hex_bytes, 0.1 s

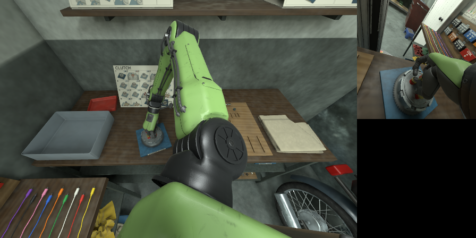R -139 597 361, 0 100 0, -40 0 -92, 0, tips 9 36 105, 27 56 108, 7 45 69, -11 41 61. Base. Head -66 52. Camera 690, 0 79 61, 100 0 0

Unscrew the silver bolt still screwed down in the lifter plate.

800800800800800800F508337F77FD7D080E803800800800800800800800800800800800
